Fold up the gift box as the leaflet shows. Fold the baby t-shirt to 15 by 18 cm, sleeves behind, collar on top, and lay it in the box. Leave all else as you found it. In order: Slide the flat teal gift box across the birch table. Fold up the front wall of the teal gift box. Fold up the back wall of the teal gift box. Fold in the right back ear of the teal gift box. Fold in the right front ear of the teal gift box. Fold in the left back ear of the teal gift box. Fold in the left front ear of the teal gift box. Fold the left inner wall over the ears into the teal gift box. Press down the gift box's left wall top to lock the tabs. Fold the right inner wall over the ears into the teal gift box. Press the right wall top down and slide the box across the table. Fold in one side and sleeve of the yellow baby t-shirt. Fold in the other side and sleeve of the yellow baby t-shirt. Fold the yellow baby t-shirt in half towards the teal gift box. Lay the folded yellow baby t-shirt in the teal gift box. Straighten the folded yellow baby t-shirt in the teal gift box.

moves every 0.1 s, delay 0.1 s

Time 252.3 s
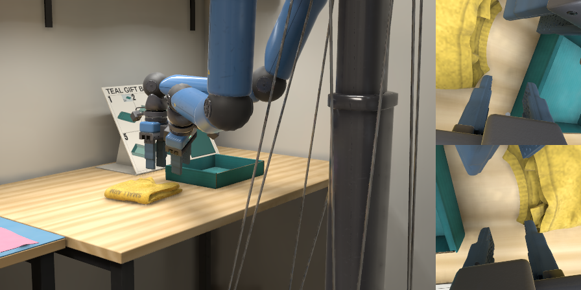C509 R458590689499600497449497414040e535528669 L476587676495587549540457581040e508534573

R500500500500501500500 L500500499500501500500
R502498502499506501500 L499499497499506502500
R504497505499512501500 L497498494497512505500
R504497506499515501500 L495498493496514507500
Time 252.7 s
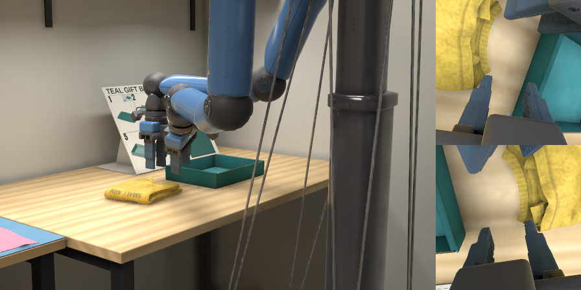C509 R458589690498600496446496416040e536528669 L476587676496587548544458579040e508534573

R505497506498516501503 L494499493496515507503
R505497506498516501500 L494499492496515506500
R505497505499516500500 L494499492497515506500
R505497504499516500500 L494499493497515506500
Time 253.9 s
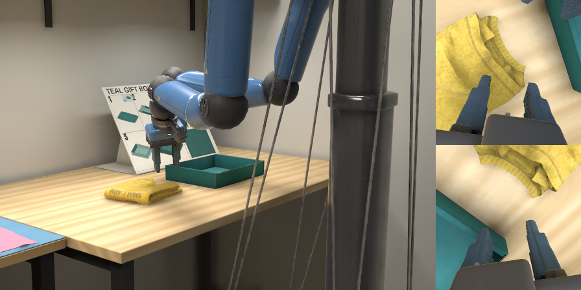C509 R465586695490599493403489477043e544530669 L467586667500594535595489530043e505533576

R506497499498517500500 L491499496496517505503
R505498498497517500500 L491500496496517506500
R505498498497517500500 L491500496496517506500
R506498498497517500500 L491499497497517505500
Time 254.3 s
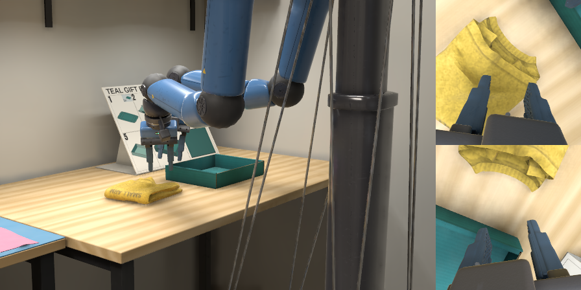C509 R467584695488599491401488503046e548531668 L463585664501596529600498504043e503533578

R506499497497517500500 L491499497497517504500
R505499496497517500500 L492500498496518505500
R505499495497517500500 L492500499496518505500
R505499494497518500500 L492500499496518504500
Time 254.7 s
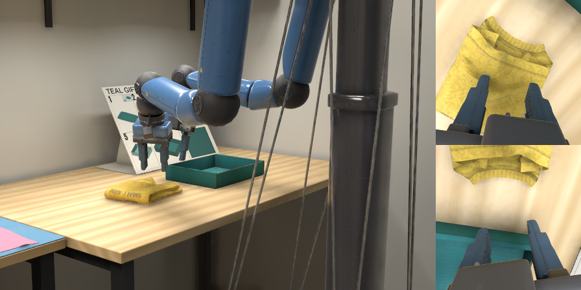C509 R470584694485598490405489530046e551532666 L459585663501597524597505477046e501532581

R505499493496517500503 L492500500496517504503
R504499493496517500500 L492500501496517504500
R504500493496517500500 L492500501497518504500
R504500492496517500500 L493500501497518504500
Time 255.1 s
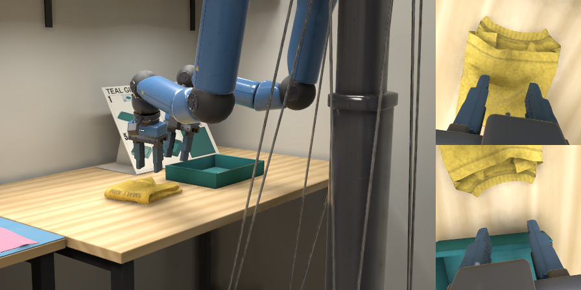C509 R472584691482598489417491555046e555533665 L456585663501598518587508451046e498531585

R504500492496518500500 L494501502496518504500
R502500492496518500500 L494500504496518503500
R502501491496517500500 L494501504496517503500
R502501490496517500500 L495500504496517503500
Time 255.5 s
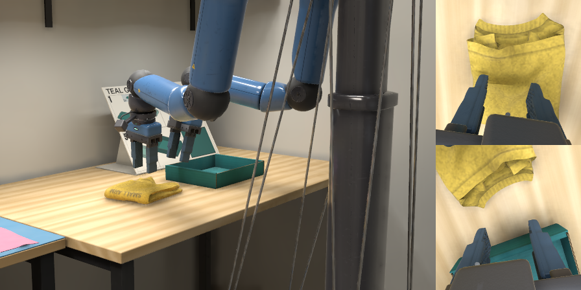C509 R473584687479597489435495576049e559533663 L453586664500599513569509428049e496530590

R502501490496517500500 L496501504496518502500
R502501490496516500500 L496501505496518502500
R501501490495516500503 L497501505496517502503
R500501490495517500500 L497500506496517502500
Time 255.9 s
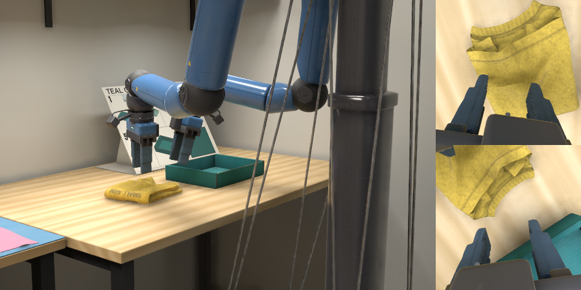C509 R474584683477597489457500590049e562534661 L451586666499600507547506412049e493528594

R500502490495517500500 L498501506496517502500
R500502490495516500500 L498501507496517502500
R499502490495516500500 L499501507496517501500
R499502490495516500500 L499500507496517501500
